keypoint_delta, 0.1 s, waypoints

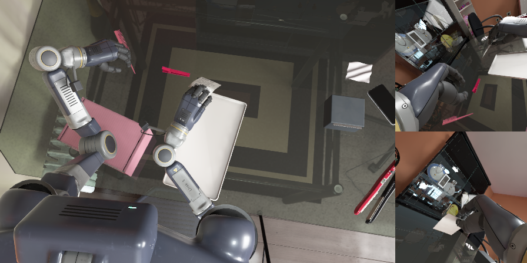R -2 951 398, 44 50 75, 25 -86 44, 0, tips 15 41 124, 21 51 125, 4 54 124, -12 49 121, -27 50 109. L -247 925 471, 31 95 8, -82 31 -48, 20, tips 15 -29 125, 21 -64 126, 4 -65 125, -13 -65 122, -27 -67 109. Base. Camera 1919, -1 96 27, 100 1 0

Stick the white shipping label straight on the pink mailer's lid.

R437508488502501497503501498t501508498i499494497m500499500r500500500l500500500 L501500500503498502496501498t500500500i500500500m500500501r500500500l499500500 B500500500
